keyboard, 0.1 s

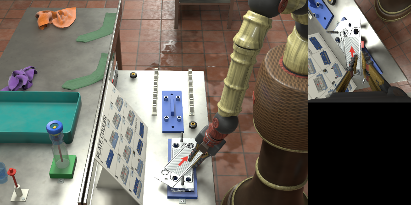R 139 1226 1097, -31 92 22, 74 38 -56, 14. Base. Camera 2160, -1 65 76, 100 1 0

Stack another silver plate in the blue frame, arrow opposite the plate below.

> a4 r2 w3 k2 l3 z40
